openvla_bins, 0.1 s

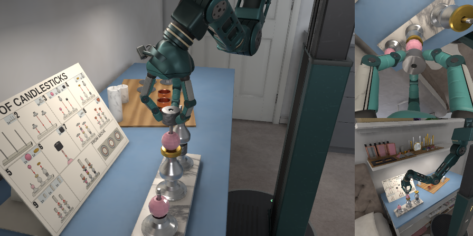R -15 -10 657, -1 89 45, 96 -11 25, 35, tips 0 -25 152, 23 13 152, -23 13 152. Base. Camera 1285, 1 -89 -45

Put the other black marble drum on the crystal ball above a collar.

128 134 131 128 128 128 36 128 128 128 128 128 128 128 128 128 128 128 128
